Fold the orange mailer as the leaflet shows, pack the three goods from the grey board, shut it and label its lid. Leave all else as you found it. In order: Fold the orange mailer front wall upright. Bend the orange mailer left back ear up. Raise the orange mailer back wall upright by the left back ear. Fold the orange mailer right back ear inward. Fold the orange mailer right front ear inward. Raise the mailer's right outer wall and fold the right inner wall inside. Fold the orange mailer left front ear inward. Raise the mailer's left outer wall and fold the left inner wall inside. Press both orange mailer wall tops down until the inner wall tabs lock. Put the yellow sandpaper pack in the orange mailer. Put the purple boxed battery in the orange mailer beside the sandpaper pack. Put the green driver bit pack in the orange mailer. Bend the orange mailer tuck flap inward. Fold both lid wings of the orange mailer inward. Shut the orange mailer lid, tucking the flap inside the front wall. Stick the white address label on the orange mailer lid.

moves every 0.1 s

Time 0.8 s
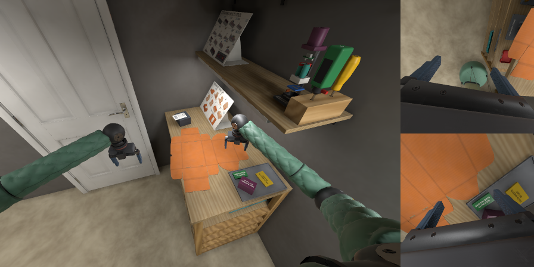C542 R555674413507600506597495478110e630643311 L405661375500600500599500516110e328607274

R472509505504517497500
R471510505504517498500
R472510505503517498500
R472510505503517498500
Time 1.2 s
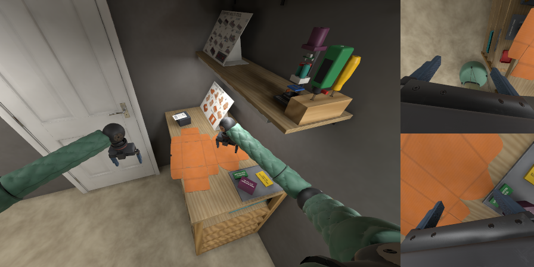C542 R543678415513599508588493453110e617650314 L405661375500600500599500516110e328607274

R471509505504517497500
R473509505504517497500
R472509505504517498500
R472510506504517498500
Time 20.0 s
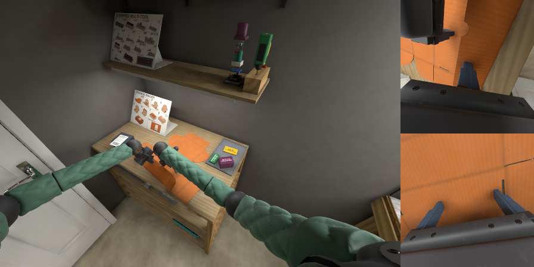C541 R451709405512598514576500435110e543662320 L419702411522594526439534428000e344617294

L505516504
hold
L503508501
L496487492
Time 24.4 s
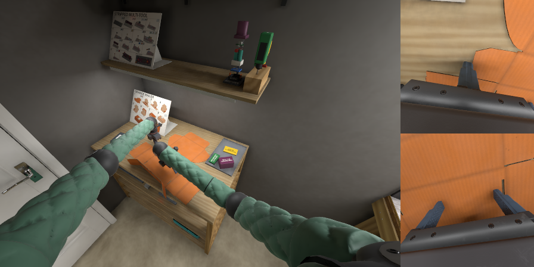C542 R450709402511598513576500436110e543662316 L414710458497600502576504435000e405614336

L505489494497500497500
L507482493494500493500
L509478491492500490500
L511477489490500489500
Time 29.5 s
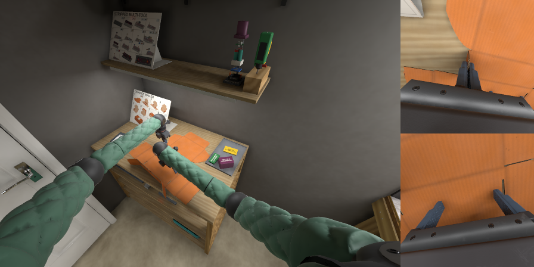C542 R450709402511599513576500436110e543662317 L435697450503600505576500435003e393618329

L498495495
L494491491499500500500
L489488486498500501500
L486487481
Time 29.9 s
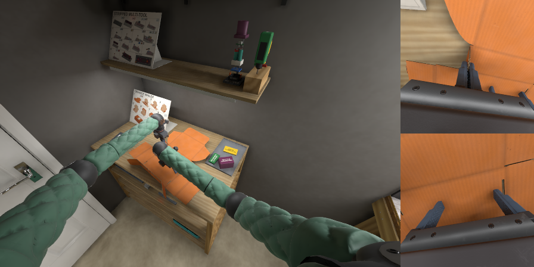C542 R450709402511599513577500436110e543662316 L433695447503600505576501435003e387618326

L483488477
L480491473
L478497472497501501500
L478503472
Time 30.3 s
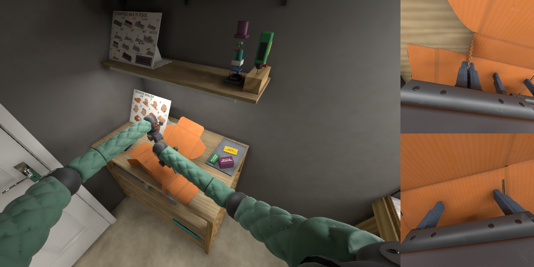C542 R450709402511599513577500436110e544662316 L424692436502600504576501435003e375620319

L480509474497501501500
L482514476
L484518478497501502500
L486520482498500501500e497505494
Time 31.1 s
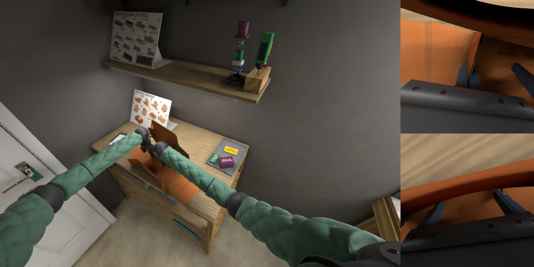C542 R451708402510598514577501436110e546663317 L415705426508599509576500435003e365626306

R509455484508501508500e523508492 L502514499508500494500
R514456478511500512500e532514482 L501511497508500494500
R519464476512500514500e537516476 L501509496506500495500
R522469477513501515460e540515473 L500509497505500497500
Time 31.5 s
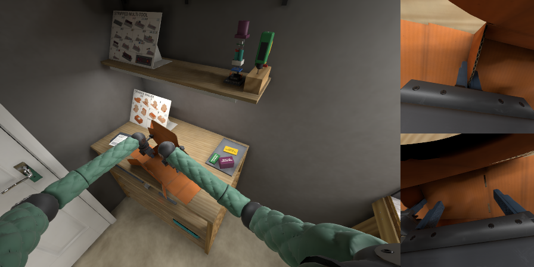C542 R457688392492595531574526438110e560669308 L415709426516597519576500435003e362630299

R526481478513501514460 L500508498503500498500
R531492480513501513460 L500508498
R536501480513501514460
R539506480513501515460
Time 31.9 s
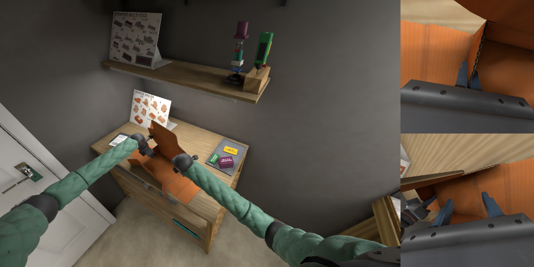C542 R468686385476585546566549443062e581676291 L415709426518596521576500435003e361630299

R540508481513500514460e558504452
R540510484513500514460e557499452
R539512492513501514478e550496455
R535513502513501514500e540495462
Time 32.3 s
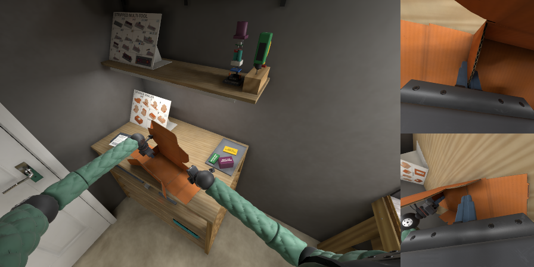C542 R486691379459566563551574456000e605676270 L414709427518596521576500435003e361630299

R531516515514501514500e529494472
R526516523513501513500e518496483
R515510517508500508500e508498493
R505502505
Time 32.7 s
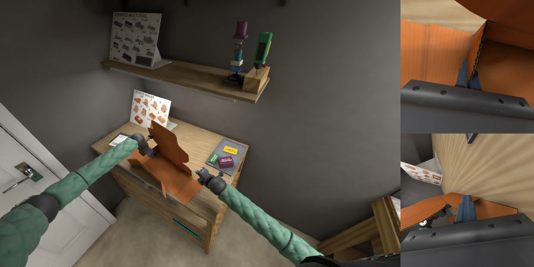C542 R495696386450549572538587468000e614674260 L414709427518596521576500435003e361630299

hold
R499499499
hold
hold
R499499500
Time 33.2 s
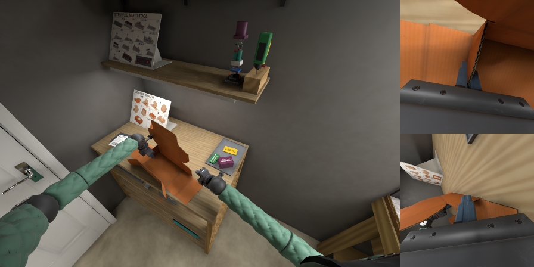C542 R495696386450549572538586468000e614674260 L414709427518596521576500435003e361630299

hold
R499499500
hold
hold
hold
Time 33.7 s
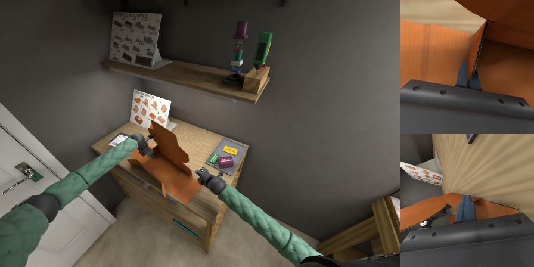C542 R495696386450549572538586468000e614674260 L414709427518596521576500435003e361630299

R486502510 L500511498500500500490
R472504518 L500513498
R467503504e468511510
R469501485500500500500e473511494
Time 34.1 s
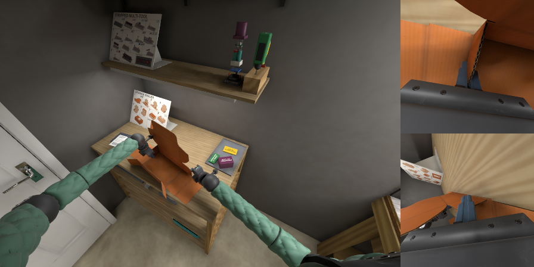C542 R486698391450549572538587468000e604677265 L414709427518596521576500435003e361631300

R468500481e472511491
R467499489e469510499
R468499500e469507507
R469498508e469505513
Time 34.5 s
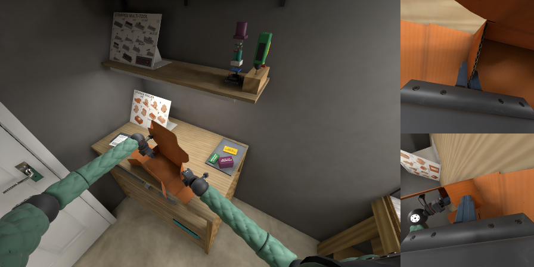C541 R473698386450549572538587468000e592682263 L414709428518596521576500435003e361630300

R471499513e471503518
R474499516e473502521
R479499523e476499525
R484499528e480497529
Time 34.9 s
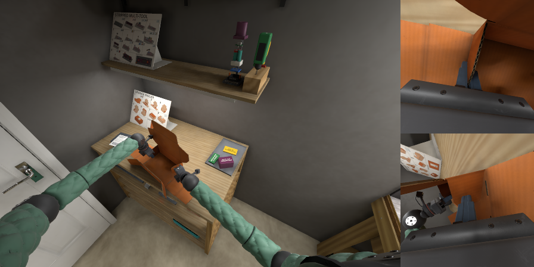C541 R461698392451549572538587468000e580683270 L414709428518596521576500435003e361631300

R494498532e490494532
R502498531e497492530
R505499520e500494519
R504499503e502498506
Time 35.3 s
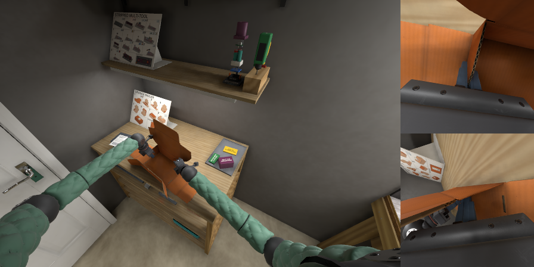C542 R459698406451549572538587468000e578680279 L415709428518596521576500436003e361631300

R508497478e509503487
R512494457e517505471
R513490448498498497500
R511484453495495493500
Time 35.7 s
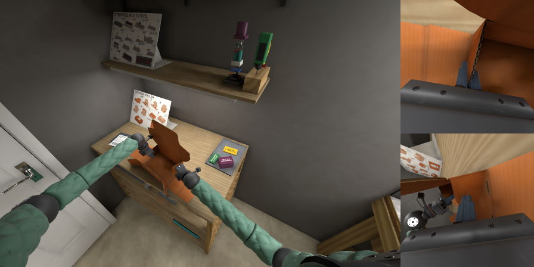C542 R463696391451551571540585467000e585682269 L414709428518596521576500435003e361631300

R506480463493492490500
R502477472491491488500e517489531
R498477477490490487500
R494479480490490487540
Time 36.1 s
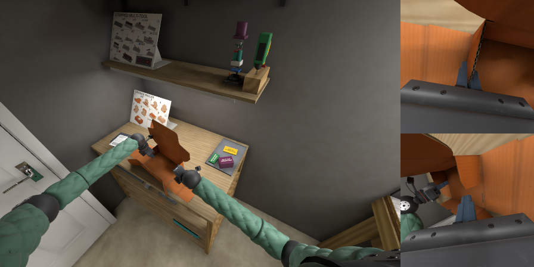C541 R464687378452566558558573464000e592678278 L414709428518596521576500435003e361631300

R489481481490490486540
R483483483490490486540
R478486485491490486540
R474489487491489486540e466489541
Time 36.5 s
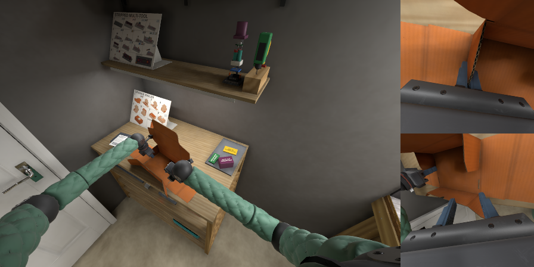C542 R457680370461582541576554464061e585675293 L414709428518596521576500435003e361631300

R472494487490490487539e463488538
R473497487490491487500
R474500485490490487500
R475504485490490487500
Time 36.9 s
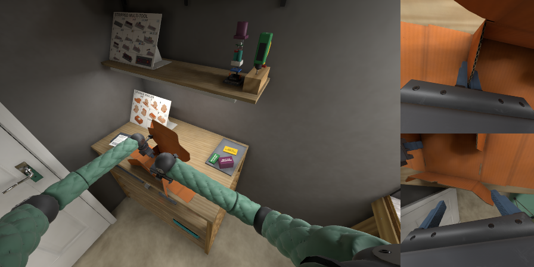C542 R447679365472592526588535469100e569670306 L415709427518596521576500435003e361631299

R474507484491490487500
R475509484491490487500
R475513483491490487500
R476517485491491487500
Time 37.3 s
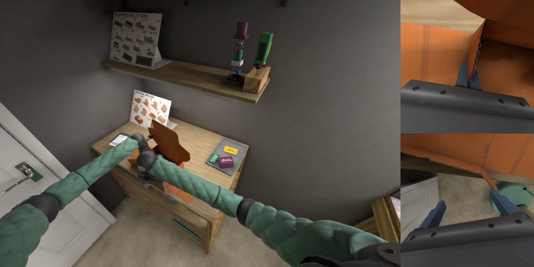C542 R434684358491599507598510482100e553666313 L415709427518596521576500435003e362631299

R482531487493494491500e473495505
R489540491496497495500
R497529495
hold
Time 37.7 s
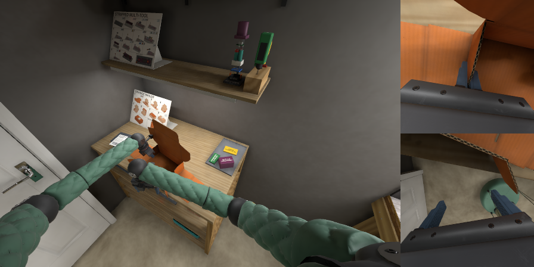C542 R429697354501600500599499487100e546666313 L415709427518596521576500435003e362630299

hold
R501499499
hold
hold
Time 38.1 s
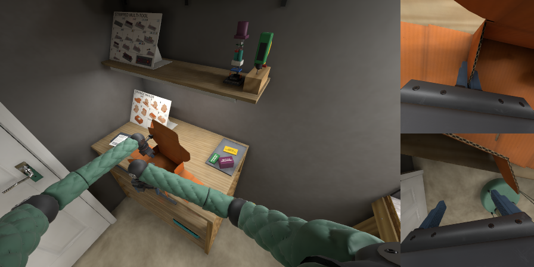C542 R429698353500600500599500487100e545666312 L415709427518596521576500435003e362630299

R501498500
R502498500
R502499500
hold
hold
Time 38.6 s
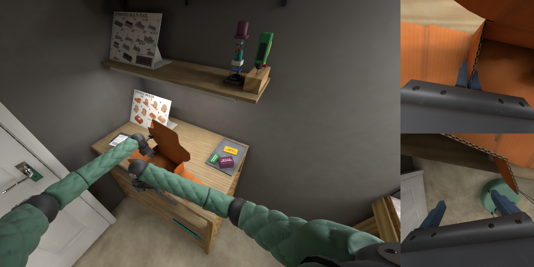C542 R429698354500600500599500487100e546666312 L415709427518596521576500435003e362630299

hold
R521499500500498500500
R540499502500497500500
R543499512
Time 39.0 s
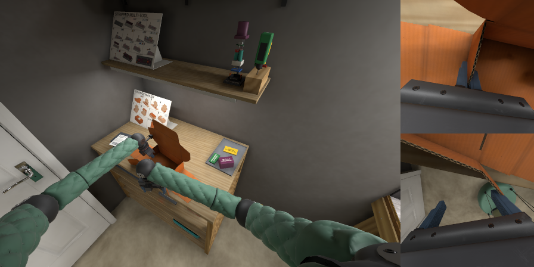C542 R438698354500600500599500490100e554667312 L415709427518596521576500435003e362630299

R535499522e526494510
R522500531
R508500535
R496499533
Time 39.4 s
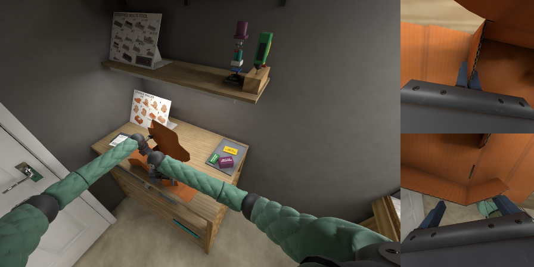C542 R447698366500600500599500490101e560664317 L414709427518596521576500435003e361631299

R488500529
R483500527501502501500
R481499525501504501500
R481498521500506500500
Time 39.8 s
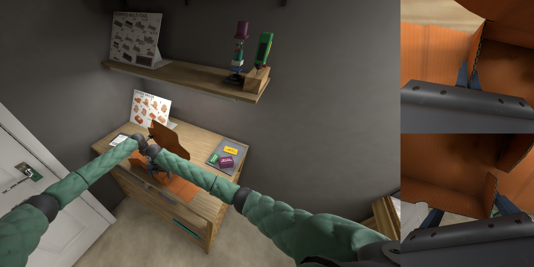C542 R439698380500600500599500486100e552660322 L415709427518596521576500435003e362630299

R483498514500508500500
R484498509501510500500
R485498506501512501500e479495502
R487499503500514501500
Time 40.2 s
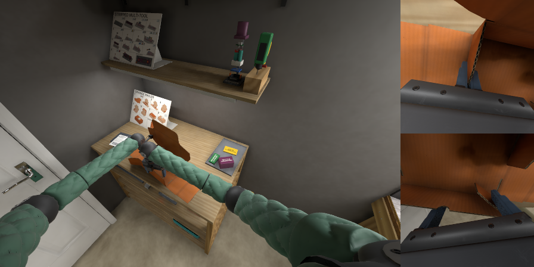C542 R433698384500600500595500470100e543659322 L415709427518596521576500435003e362631299

R489499501500513500500
R494499500501508500500
R499498500501502500500
R507498499500494501500
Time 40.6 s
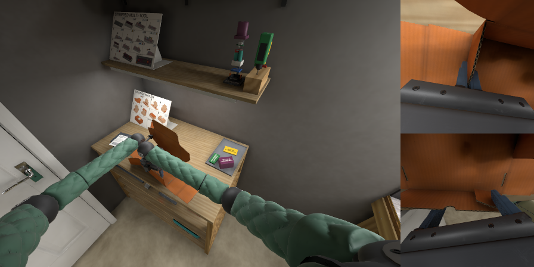C542 R430698384500600500593500463100e539659321 L415709427518596521576500435003e362630299

R513499498500487501500
R517499495500486500500
R520499491500487500500
R522499486500488500500
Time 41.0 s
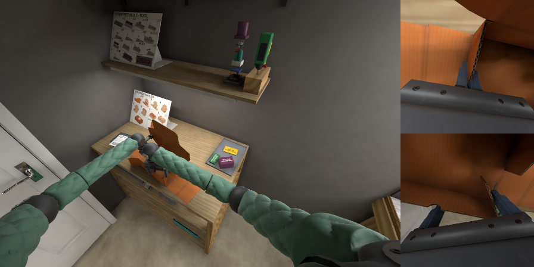C542 R438698381500600501599500483100e547659322 L415709427518596521576500435003e362630299

R524496482500490500500
R519478482499495500500e518500502
R516463483499500500474e512498505
R525467484500506500500
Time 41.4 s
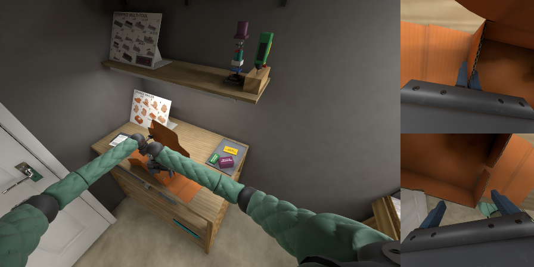C542 R446687373499600501599501488099e557660322 L415709427518596521576500435003e361630299

R539482482499510499500e529507490
R548492482499513499500e545499498
R550496481500514499500e557488509
R550499482499514499500e560479515
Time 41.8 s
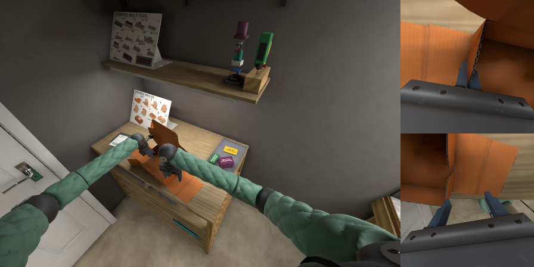C542 R465684365501600501595500469074e576660321 L415709427518596521576500435003e361630299

R551500482499514499500e561476514
R551499482499515499500e556482502
R549499481499515500500e553483497
R549501481499514500500e550487491
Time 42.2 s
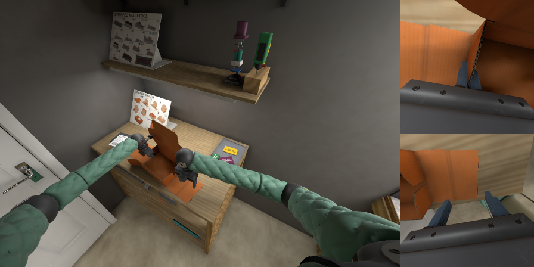C542 R486684358501600500586499450074e601652322 L414709427518596521576500435003e361630299

R549505482499513499500e546493481
R544518484499511499500e539499474
R535530488499507499500e530501475
R525541492500504499500e521504478
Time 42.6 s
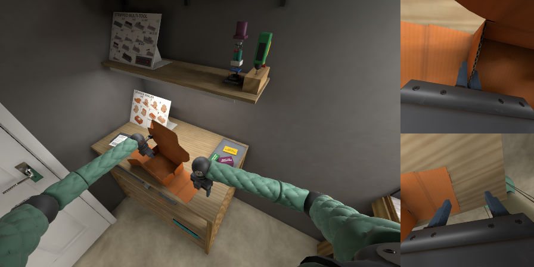C542 R504694352502600498578497438074e619650312 L414709427518596521576500435003e361631299

R516543496e512504484
R508529498500500500500
hold
R499499499
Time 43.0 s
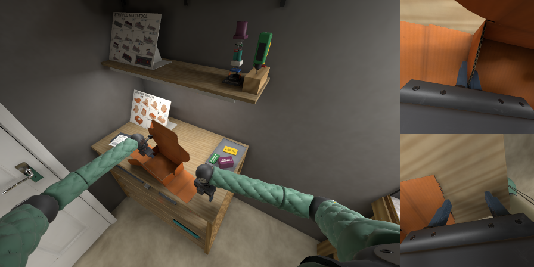C542 R507704351502600498578497438074e623651307 L414709427518596522576500435003e361631299

hold
hold
R500499500
hold
R499499500
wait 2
